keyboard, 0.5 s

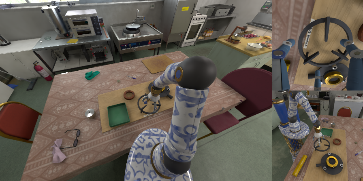R 135 670 418, -1 100 7, -18 -7 98, 134, tips 0 -76 147, 65 38 146, -65 37 147. Base. Camera 795, 0 77 64, 100 0 0

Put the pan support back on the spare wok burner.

> a4 s8 q3 x1
